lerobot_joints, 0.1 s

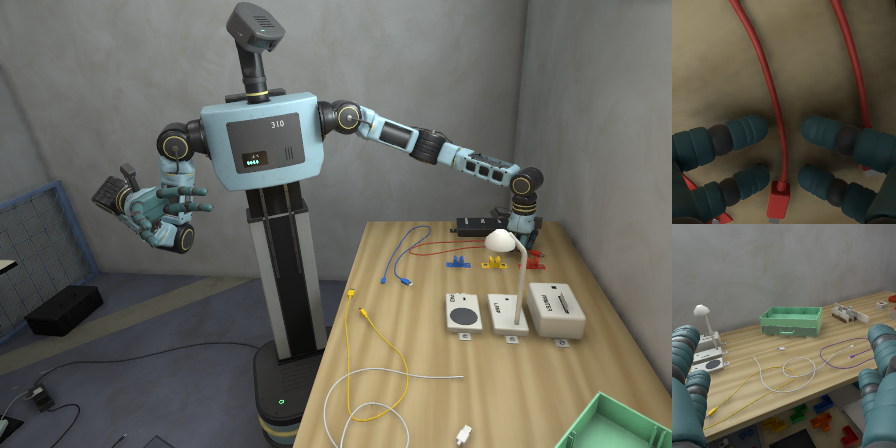R joints -2 14 25 138 -101 69 -117, 461 -206 341, 73 68 -6, 67 -73 -11, 112, tips 19 -66 131, 19 66 131, -19 66 131, -19 -66 131. L joints 6 63 0 56 64 -79 -86, 358 652 -7, 1 1 -100, -56 83 0, 18, tips 19 17 109, 19 -17 109, -19 -17 109, -19 17 109. Torso joints 735. Base. Camera 1203 -48 617, -89 17 -43, 24 96 -11
{"right_j1.pos": -2.3, "right_j2.pos": 14.4, "right_j3.pos": 25.1, "right_j4.pos": 137.6, "right_j5.pos": -101.4, "right_j6.pos": 68.8, "right_j7.pos": -116.6, "right_grip.pos": 100, "right_thumb_x.pos": 18.6, "right_thumb_y.pos": -65.9, "right_thumb_z.pos": 131.2, "right_index_x.pos": 18.6, "right_index_y.pos": 65.7, "right_index_z.pos": 131.2, "right_middle_x.pos": -18.6, "right_middle_y.pos": 65.7, "right_middle_z.pos": 131.2, "right_ring_x.pos": -18.6, "right_ring_y.pos": -65.7, "right_ring_z.pos": 131.2, "left_j1.pos": 5.6, "left_j2.pos": 62.6, "left_j3.pos": -0.5, "left_j4.pos": 56.3, "left_j5.pos": 63.8, "left_j6.pos": -79.0, "left_j7.pos": -85.6, "left_grip.pos": 16, "left_thumb_x.pos": 18.6, "left_thumb_y.pos": 17.1, "left_thumb_z.pos": 108.9, "left_index_x.pos": 18.6, "left_index_y.pos": -17.0, "left_index_z.pos": 108.7, "left_middle_x.pos": -18.6, "left_middle_y.pos": -16.9, "left_middle_z.pos": 108.8, "left_ring_x.pos": -18.6, "left_ring_y.pos": 17.0, "left_ring_z.pos": 108.7, "t1.pos": 735.5, "forward.pos": 0.0, "left.pos": 0.0, "turn_left.pos": 0.0}

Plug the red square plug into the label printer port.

{"right_j1.pos": -2.4, "right_j2.pos": 14.4, "right_j3.pos": 25.1, "right_j4.pos": 137.6, "right_j5.pos": -101.4, "right_j6.pos": 68.8, "right_j7.pos": -116.6, "right_grip.pos": 100, "right_thumb_x.pos": 18.6, "right_thumb_y.pos": -65.8, "right_thumb_z.pos": 131.2, "right_index_x.pos": 18.6, "right_index_y.pos": 65.7, "right_index_z.pos": 131.2, "right_middle_x.pos": -18.6, "right_middle_y.pos": 65.7, "right_middle_z.pos": 131.2, "right_ring_x.pos": -18.6, "right_ring_y.pos": -65.7, "right_ring_z.pos": 131.2, "left_j1.pos": -4.0, "left_j2.pos": 63.6, "left_j3.pos": 5.6, "left_j4.pos": 62.9, "left_j5.pos": 65.0, "left_j6.pos": -73.1, "left_j7.pos": -82.6, "left_grip.pos": 7, "left_thumb_x.pos": 18.6, "left_thumb_y.pos": 12.1, "left_thumb_z.pos": 108.9, "left_index_x.pos": 18.6, "left_index_y.pos": -12.0, "left_index_z.pos": 108.7, "left_middle_x.pos": -18.6, "left_middle_y.pos": -12.0, "left_middle_z.pos": 108.8, "left_ring_x.pos": -18.6, "left_ring_y.pos": 12.0, "left_ring_z.pos": 108.7, "t1.pos": 735.5, "forward.pos": 0.1, "left.pos": 0.1, "turn_left.pos": 0.0}
